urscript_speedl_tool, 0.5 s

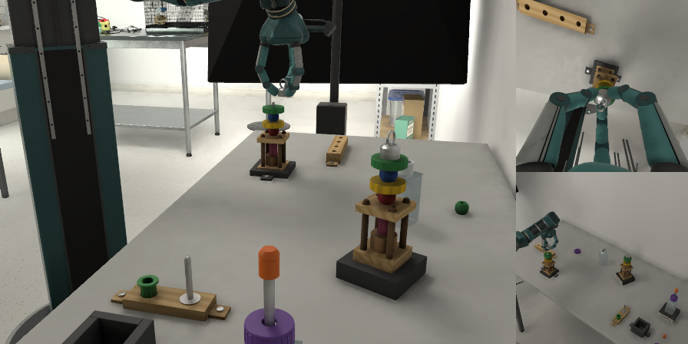R 52 191 1081, 0 100 0, -50 0 -87, 19, tips 0 -16 152, 16 9 152, -17 10 152. Base. Camera 372, 0 33 94, 100 1 0

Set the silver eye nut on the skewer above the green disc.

speedl(in_tool([-0.011, 0.009, -0.015, 0.00, 0.00, -0.21]), a=5)
rq_move(248)
set_thumb([0.000, 0.000, 0.000])
set_index([0.000, 0.000, 0.000])
set_middle([0.000, 0.000, 0.000])
set_base([0.000, 0.000, 0.000])
